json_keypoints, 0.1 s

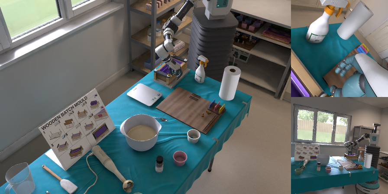R 448 -441 123, 0 0 -100, 43 90 0, 31, tips 18 26 124, 24 73 125, 7 72 125, -10 40 66, -21 39 60. Base. Camera 2090 -914 1434, -73 11 -67, 15 99 0
{"arm": {"points": [447.7, -440.5, 243.2, 436.6, -463.6, 123.2, 458.6, -417.4, 123.2], "thumb": [18.1, 26.4, 123.9], "index": [24.1, 72.6, 125.1], "middle": [6.6, 72.4, 124.9], "ring": [-9.8, 40.4, 65.9], "little": [-21.0, 39.0, 59.7]}, "base": [0.0, 0.0, 0.000]}

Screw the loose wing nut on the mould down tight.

{"arm": {"points": [451.8, -447.9, 242.5, 441.3, -472.4, 122.5, 462.0, -423.0, 122.6], "thumb": [13.0, 23.5, 123.8], "index": [23.9, 72.7, 124.8], "ring": [-9.9, 40.4, 65.7], "little": [-21.6, 38.8, 59.6]}, "base": [-0.1, -0.1, 0.000]}
